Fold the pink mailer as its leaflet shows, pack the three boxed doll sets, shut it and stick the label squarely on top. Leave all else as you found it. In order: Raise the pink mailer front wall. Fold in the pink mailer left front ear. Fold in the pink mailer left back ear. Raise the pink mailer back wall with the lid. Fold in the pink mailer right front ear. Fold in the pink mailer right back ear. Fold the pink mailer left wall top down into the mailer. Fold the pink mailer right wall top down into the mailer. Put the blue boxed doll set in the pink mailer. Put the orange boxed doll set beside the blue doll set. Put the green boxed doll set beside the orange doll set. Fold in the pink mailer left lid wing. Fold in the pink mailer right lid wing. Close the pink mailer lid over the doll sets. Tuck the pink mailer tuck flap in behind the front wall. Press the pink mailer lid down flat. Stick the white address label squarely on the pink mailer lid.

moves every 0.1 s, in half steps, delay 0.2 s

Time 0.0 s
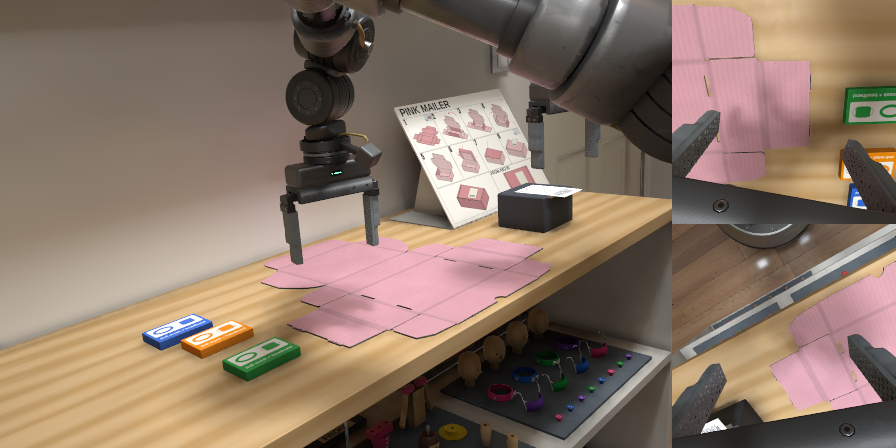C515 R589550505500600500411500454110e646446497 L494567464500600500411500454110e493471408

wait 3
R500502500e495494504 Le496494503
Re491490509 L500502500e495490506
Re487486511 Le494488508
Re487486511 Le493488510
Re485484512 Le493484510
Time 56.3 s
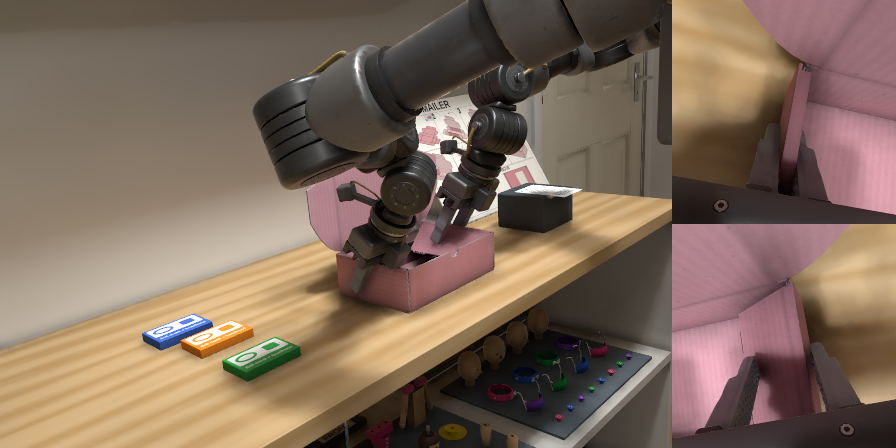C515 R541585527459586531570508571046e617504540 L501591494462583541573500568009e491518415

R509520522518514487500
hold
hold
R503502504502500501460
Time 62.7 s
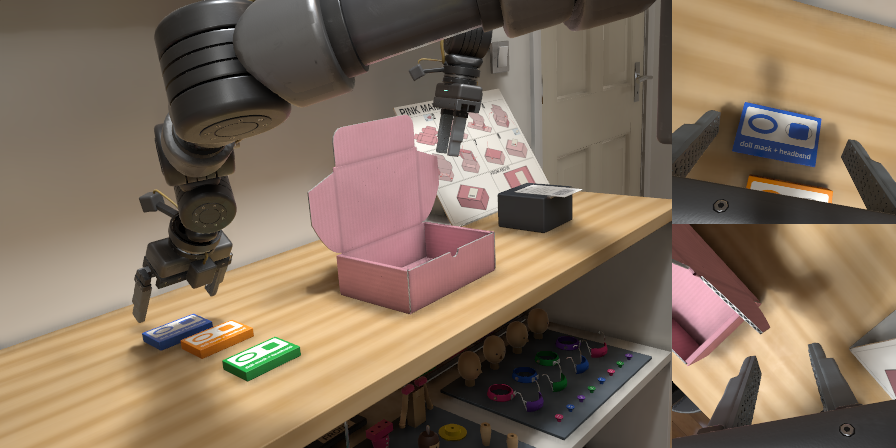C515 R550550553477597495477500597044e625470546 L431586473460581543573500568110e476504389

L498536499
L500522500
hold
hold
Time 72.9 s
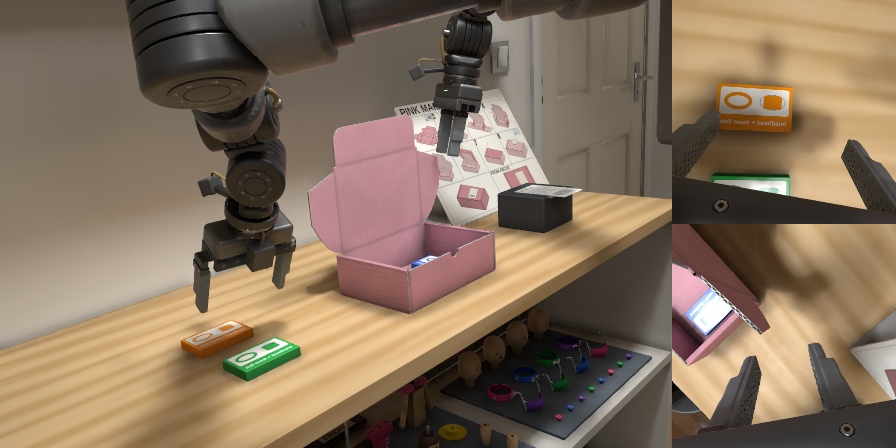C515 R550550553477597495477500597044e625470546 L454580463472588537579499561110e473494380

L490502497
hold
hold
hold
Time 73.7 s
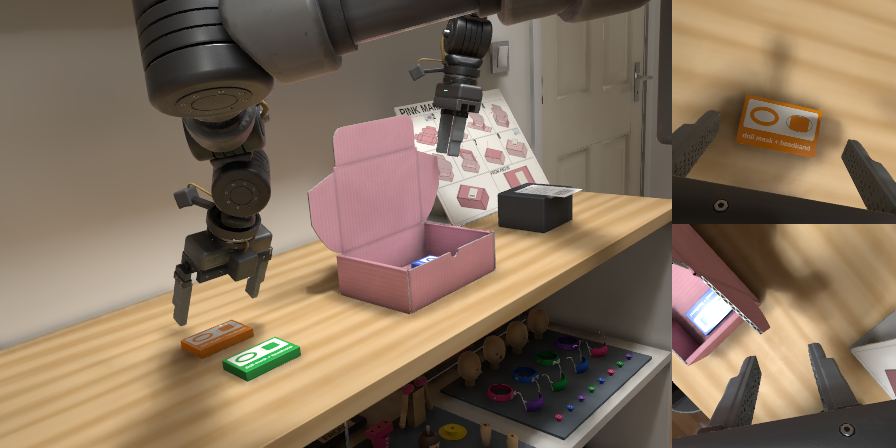C515 R550550553477597495477500597044e625470546 L449584463468588534573500568110e473496383

L495540504
L500536500
L500520500
L501510498
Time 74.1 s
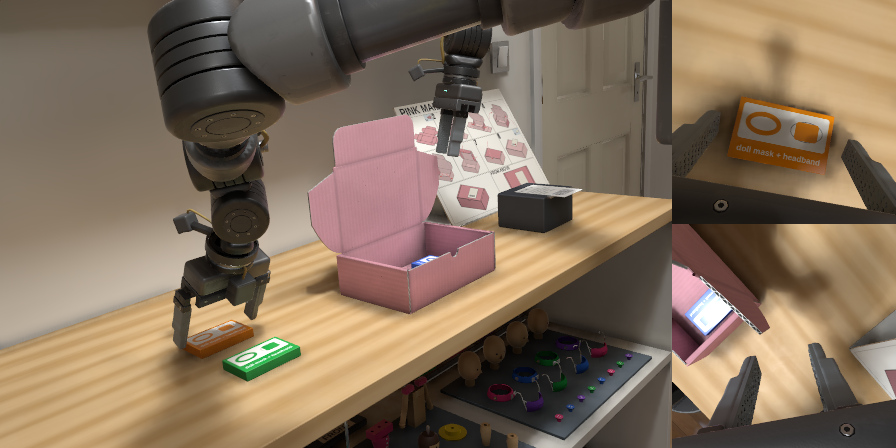C515 R549550553477597495477500597044e625470546 L447592464468588534573500568110e475501385

hold
L500500500500500500497
L500498500
hold
L500498500502500501497
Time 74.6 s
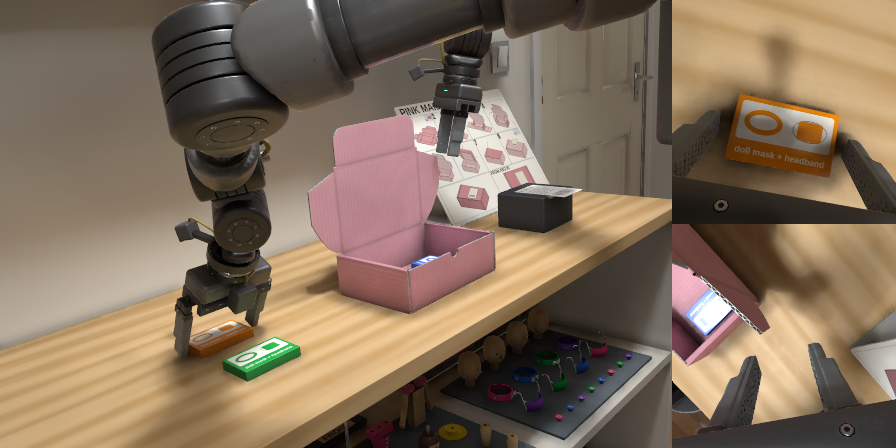C515 R550550553477597495477500597044e625470546 L447594464468588534573500568110e475502385

hold
L500500500500500500497
hold
L500500500500500500497
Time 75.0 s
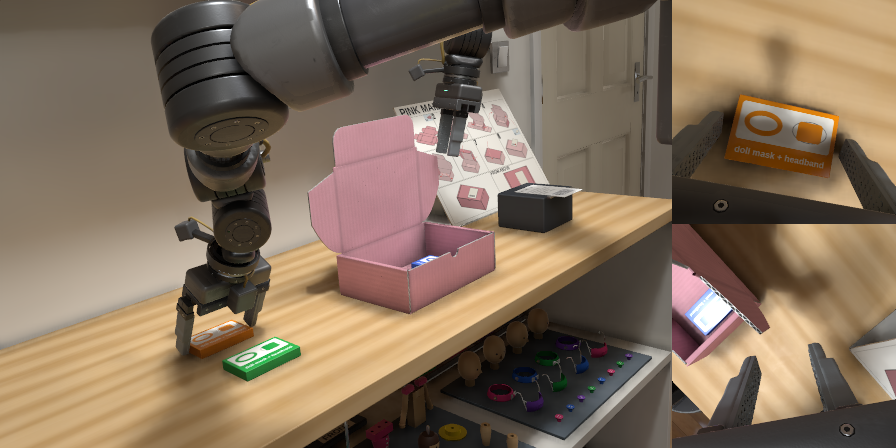C515 R550550553477597495477500597044e625470546 L447594464468588535573500568102e475502385

hold
L501500498500500500497
hold
L500500500500500500497
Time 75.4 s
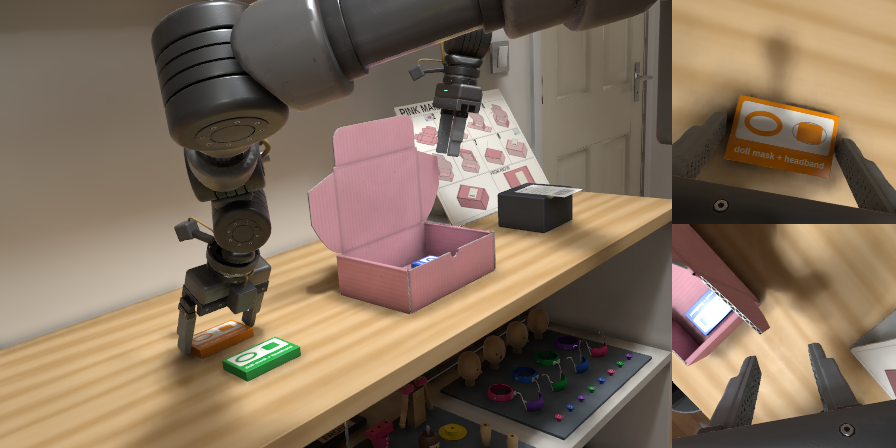C515 R550550553477597495477500597044e625470546 L447594464468588535573500568096e475502385

hold
L500500500500500500497
hold
L500498500500500500497
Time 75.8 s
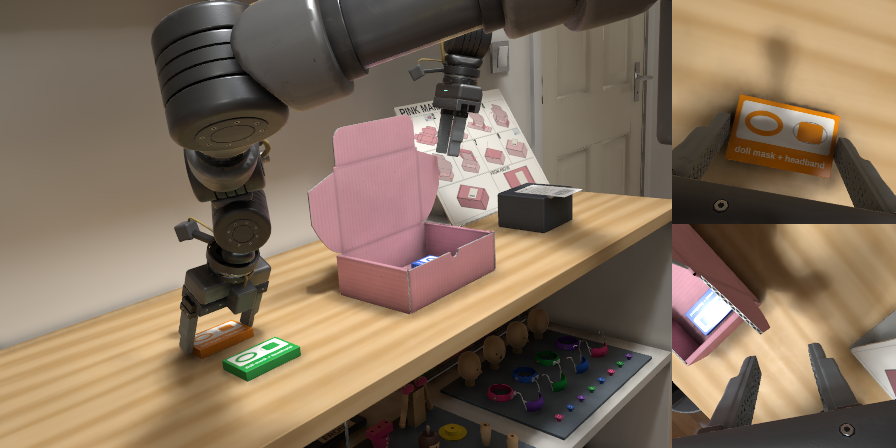C515 R550550553477597495477500597044e625470546 L447594464468588535573500568090e475502385

hold
hold
L502500501
L502500501500500500497
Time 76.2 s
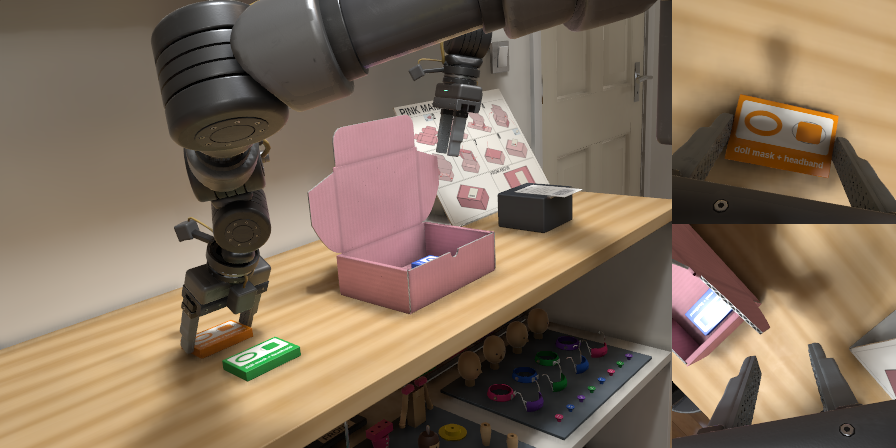C515 R549550553477597495477500597044e625470546 L447594464468588535573500568088e475502385

hold
hold
L510466498500502500500
L522436500500506500500
L541424503500518500500
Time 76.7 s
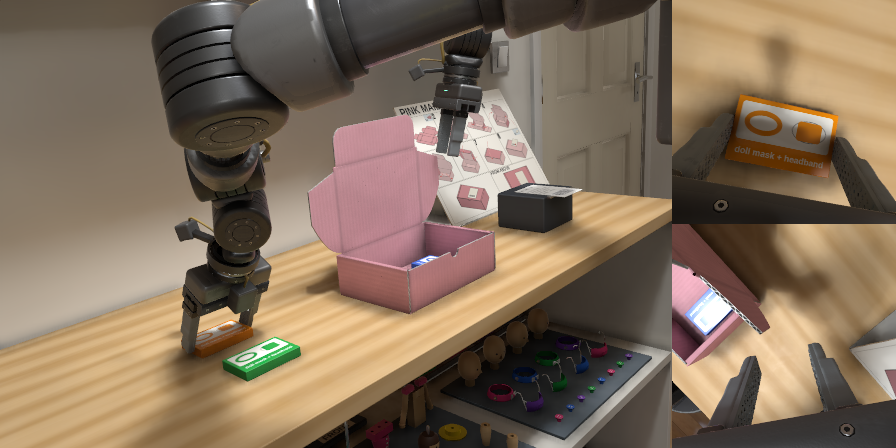C515 R549550553477597495477500597044e625470546 L448594464468588535574500568088e475501384

L559444503500530500500e490458479
L569454506500540500500e493468478
L573460506500542500500e494470481
L573464506500542500500e497480485
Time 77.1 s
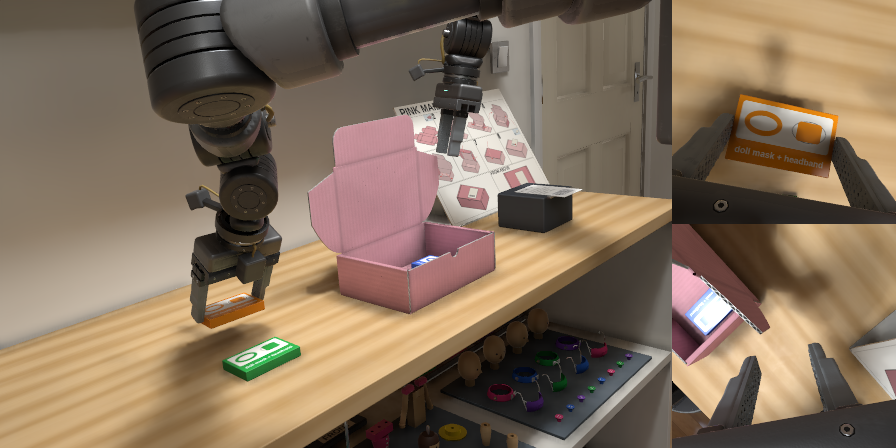C515 R550550553477597495477500597044e625470546 L456581464473588539582500557088e473493380

L575466507498542499500
L572472508498544499500
L571478510500544500500
L571484507501542498500
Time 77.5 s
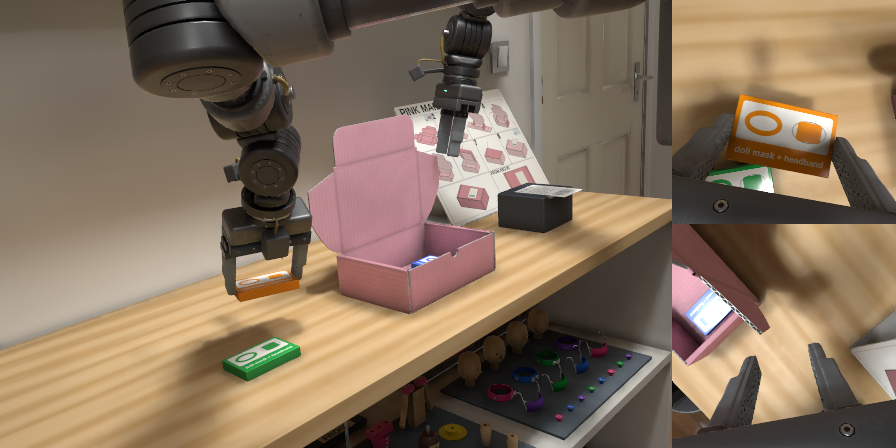C515 R549550553477597495477500597044e625470546 L470574466484588544595501532088e472490378

L571486507501542498500
L569488506500542500500
L570488509500542500500
L570490518500542500500
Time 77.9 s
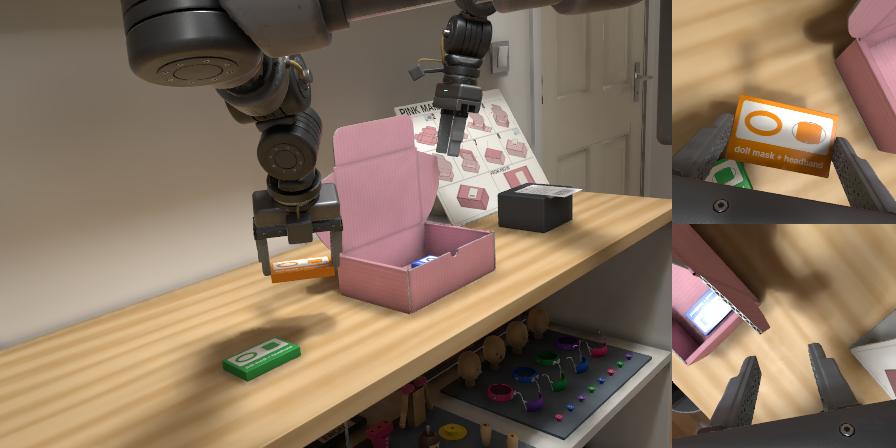C515 R549550553477597495477500597044e625470546 L484571467498588547600500504088e472488378

L570492529500542500500
L570496547500542500500e509490565
L573498564498542499500e516492587
L573502581498542499500e525498605
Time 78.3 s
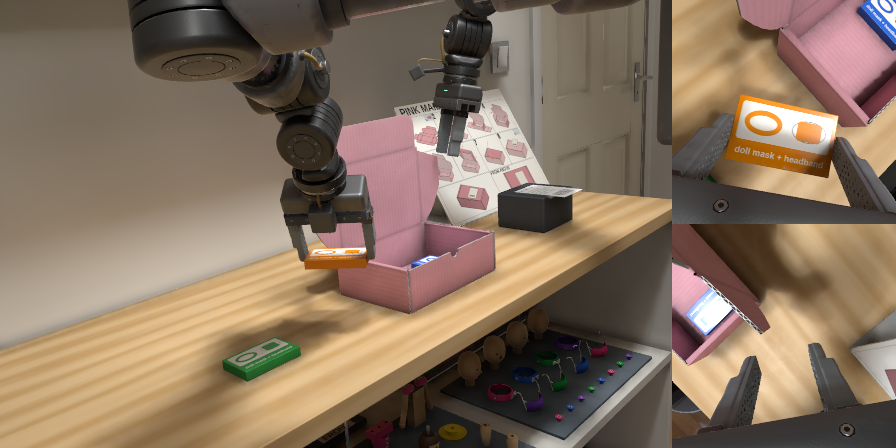C515 R550550553477597495477500597044e625470546 L497569471511588546597501475088e473488386

L575504590500542500500e533506607
L574506592500542500500e541504609
L574506592500540500500e550502613
L569516585500536500500e554506609
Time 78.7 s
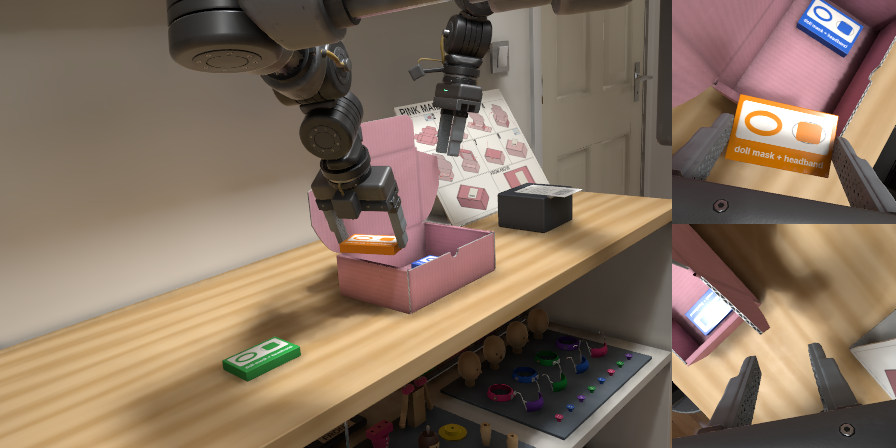C515 R550550553477597495477500597044e625470546 L511570487523588540586500449088e478488406

L559526573500532500500
L544548554500522500500
L530568533500512500500
L518580518
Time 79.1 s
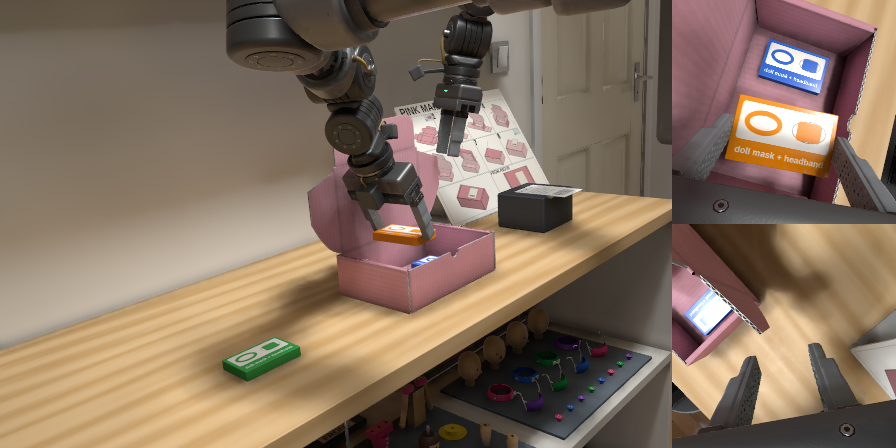C515 R550550553477597495477500597044e625470546 L524573503533589533571500430088e489490425

L509576509503502499500
L504562505
L502548501502500501500
L502526501
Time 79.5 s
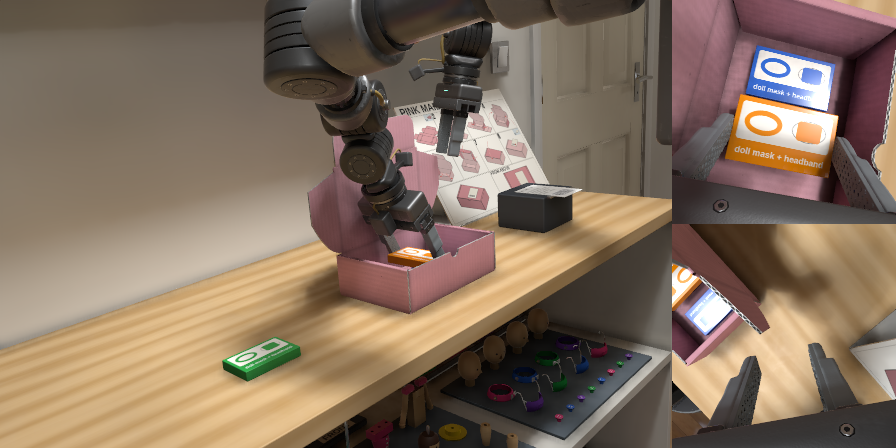C515 R549550553477597495477500597044e625470546 L527588507534588532569500427088e494500429

hold
hold
hold
L498498499500500500510
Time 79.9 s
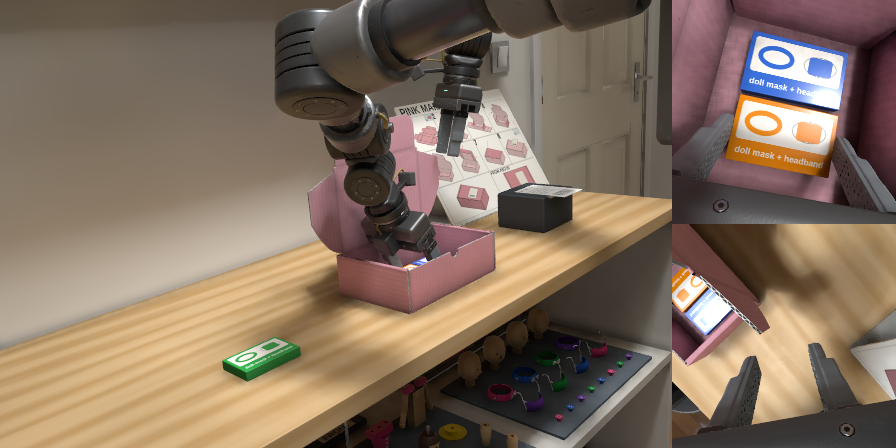C515 R550550553477597495477500597044e625470546 L528593507534588532569500427088e495502430

hold
L500500500
hold
L497476496
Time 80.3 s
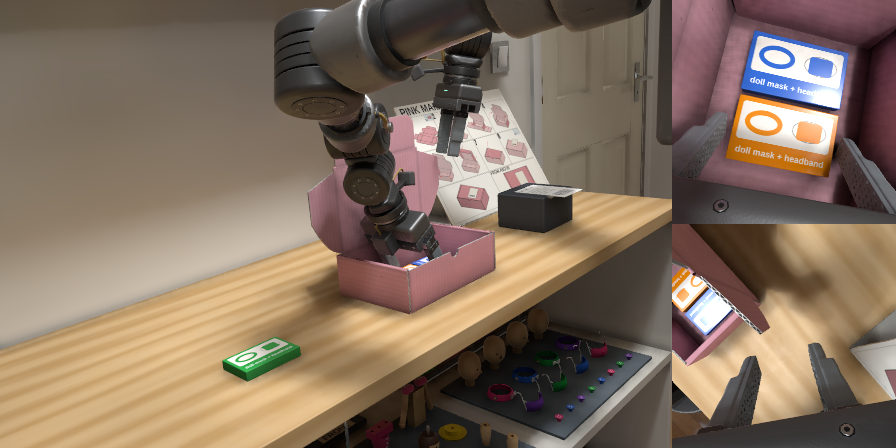C515 R550550553477597495477500597044e625470546 L527593507534588533569500427098e495502430

L492434494
L485404486500496500500
L481404477497492501500
L470428462495484502500
L459452449494474503500
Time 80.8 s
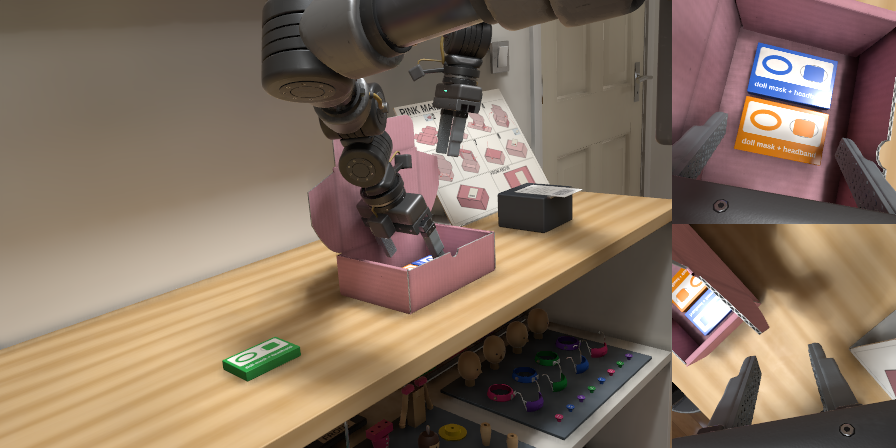C515 R550550553477597495477500597044e625470546 L526580505533588533570500429098e489493425

L451474439492466503500
L445486431491462504500
L445490429489462503500
L444492426488460505500
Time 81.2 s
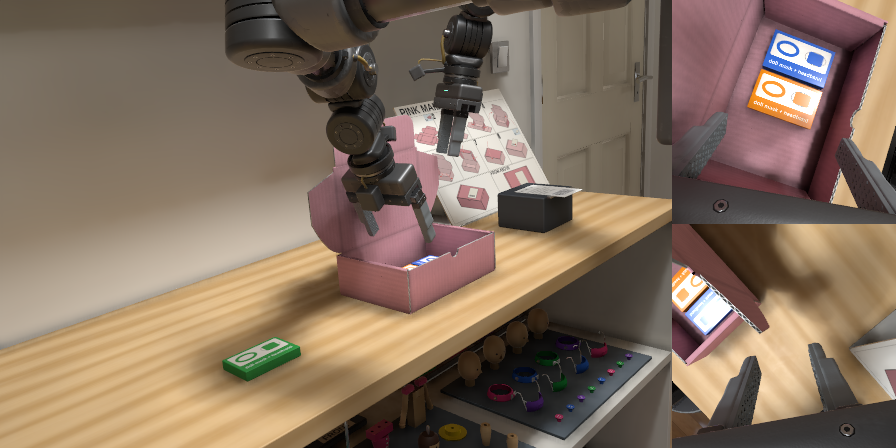C515 R550550553477597495477500597044e625470546 L518572495525590534582499442098e482487414

L445492429488460505500
L445492429490460506500
L444494430491460504512e480478447
L444496430491460504500e482480448
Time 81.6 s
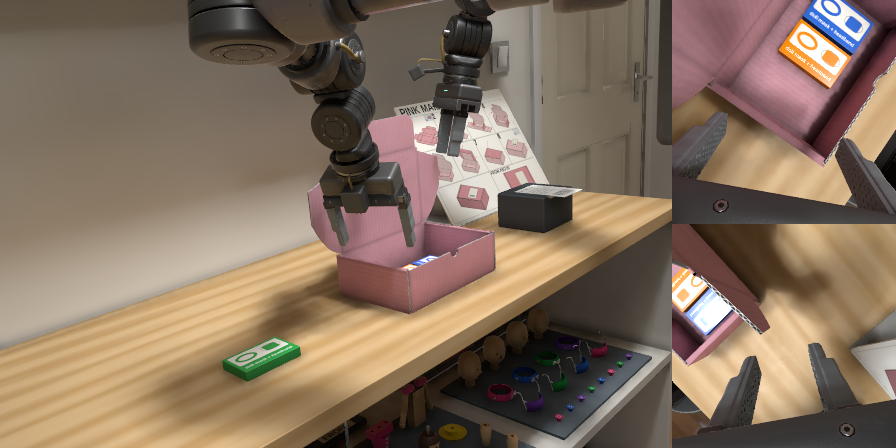C515 R550550553477597495477500597044e625470546 L507570481513594533594499466098e477485403

L444502438492460503500
L446510443495460502500
L450514449497460501500
L451520452498458499500
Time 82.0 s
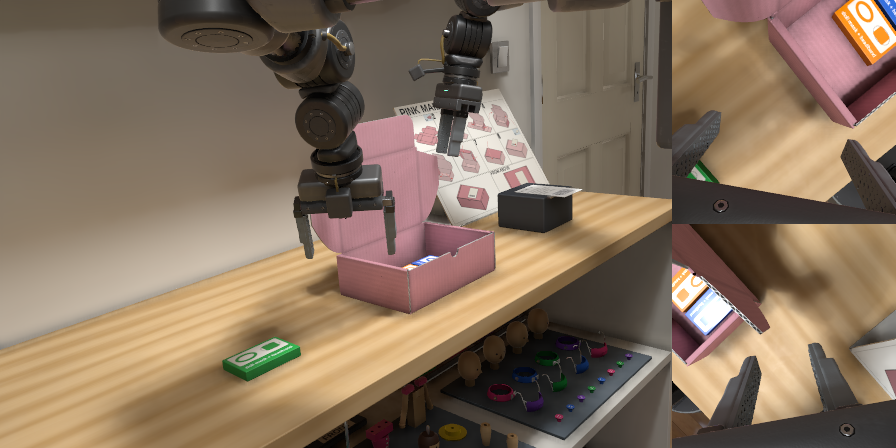C515 R550550553477597495477500597044e625470546 L496570468502595530600500493110e474483392

L451522455500458500500
L450524454500458500500
L450522454500458500500
L450522454500458500500
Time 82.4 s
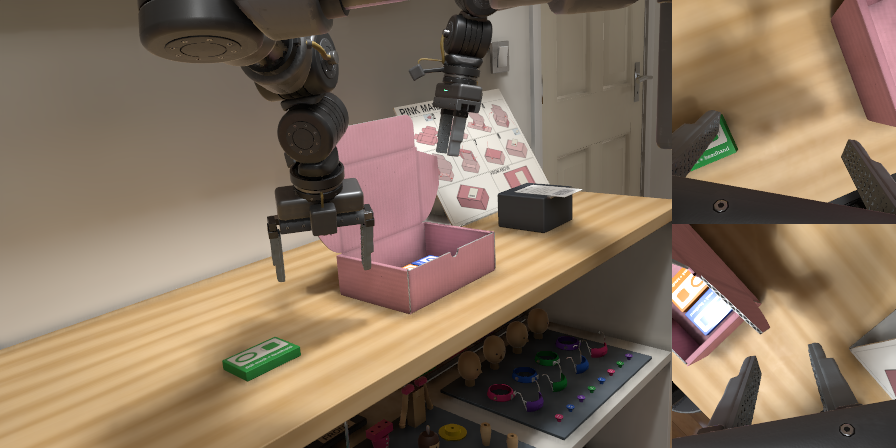C515 R549550553477597495477500597044e625470546 L486573459494596529598500521110e472486384

L450522454500458500500
L450522454499458502500
L450520456500460500500e500506473
L451522455500458500500e501506476
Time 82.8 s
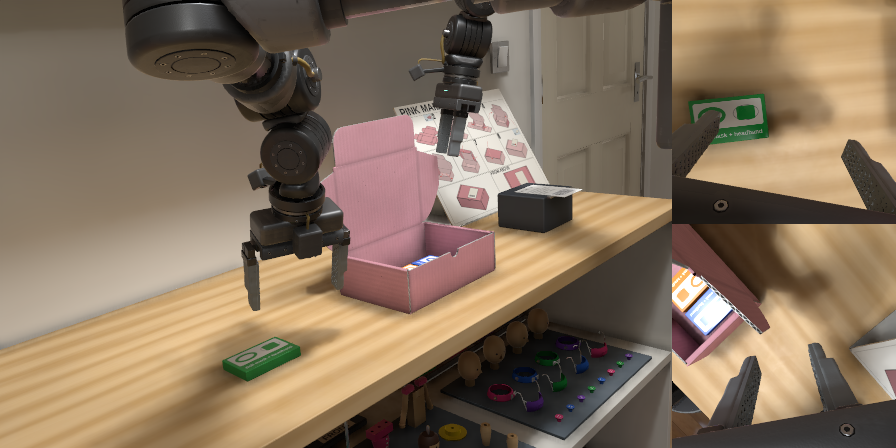C515 R550550553477597495477500597044e625470546 L477578450486596526588500547110e472488376

L462516465500468500500
L480510478499482502500
hold
hold
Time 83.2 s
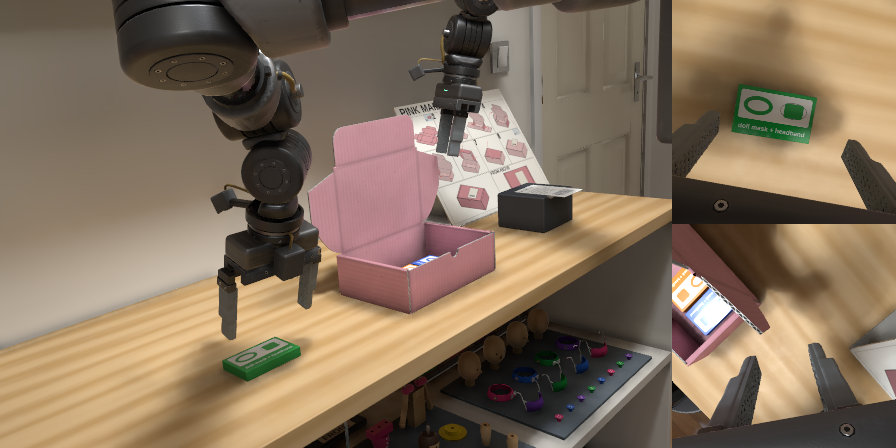C515 R549550553477597495477500597044e625470546 L468582442481596522574500567110e472489372

hold
hold
L495520506
L490538511
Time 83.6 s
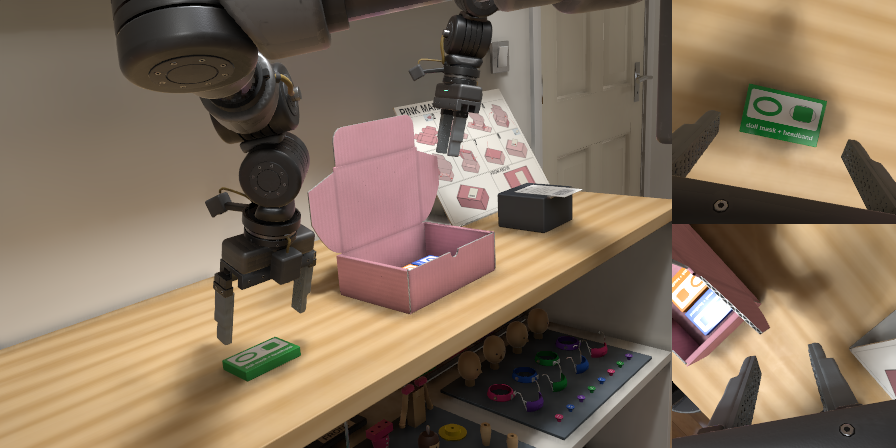C515 R550550553477597495477500597044e625470546 L468581442480596521573500568110e472489372

L490548511
L492544507
L496540503
L500534500
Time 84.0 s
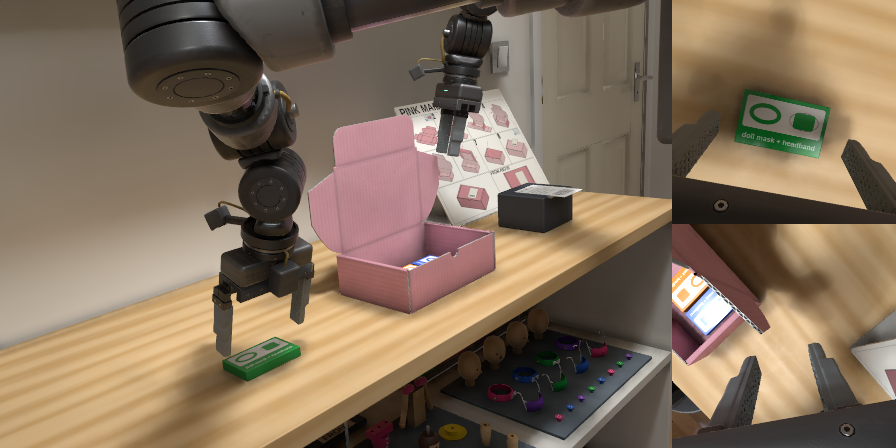C515 R549550553477597495477500597044e625470546 L466588444480596521574500568110e472494375

L500520500
L500510500500498500500
hold
L500500500500500500497
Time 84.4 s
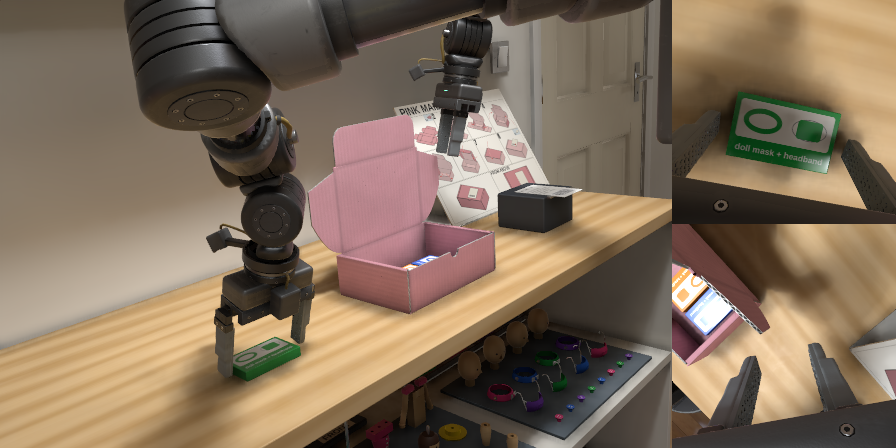C515 R550550553477597495477500597044e625470546 L466594444480596521574500568110e473497376

hold
hold
L500498500500500500497
hold
